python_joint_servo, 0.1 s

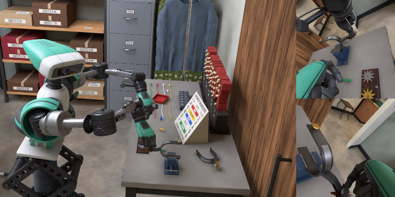R joints 114 25 -107 102 72 -107 134, 510 -117 113, 5 -6 -100, 48 -87 8, 3, tips 18 33 106, 18 59 108, 6 44 69, -10 40 61, -21 39 55. L joints 91 60 -74 111 100 -63 -14, 482 124 150, 1 -3 -100, -45 89 -3, 30, tips 16 -16 107, 16 -78 107, 6 -44 75, -10 -40 66, -22 -39 60. Torso joints 236. Base. Camera 438 -1522 1033, 4 91 -42, 100 -2 5
right.servo_j([1.986, 0.445, -1.860, 1.785, 1.259, -1.862, 2.331])
right.gripper.move(0.003)
right.move_thumb(0.018, 0.033, 0.106)
right.move_index(0.018, 0.059, 0.108)
right.move_middle(0.006, 0.044, 0.069)
right.move_ring(-0.010, 0.040, 0.061)
right.move_little(-0.021, 0.039, 0.055)
left.servo_j([1.587, 1.049, -1.293, 1.940, 1.739, -1.097, -0.247])
left.gripper.move(0.030)
left.move_thumb(0.016, -0.016, 0.107)
left.move_index(0.016, -0.078, 0.107)
left.move_middle(0.006, -0.044, 0.075)
left.move_ring(-0.010, -0.040, 0.066)
left.move_little(-0.022, -0.039, 0.060)
torso.move(0.236)
base.move(0.000, 0.000, 0.000)

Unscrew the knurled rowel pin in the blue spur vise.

right.servo_j([1.998, 0.448, -1.869, 1.797, 1.267, -1.849, 2.314])
right.gripper.move(0.000)
right.move_thumb(0.018, 0.041, 0.102)
right.move_index(0.020, 0.050, 0.103)
right.move_middle(0.006, 0.044, 0.066)
right.move_ring(-0.010, 0.040, 0.059)
right.move_little(-0.021, 0.039, 0.053)
left.servo_j([1.588, 1.050, -1.292, 1.942, 1.740, -1.098, -0.246])
left.move_thumb(0.016, -0.015, 0.107)
left.move_index(0.015, -0.078, 0.108)
left.move_middle(0.006, -0.043, 0.074)
left.move_little(-0.021, -0.039, 0.060)
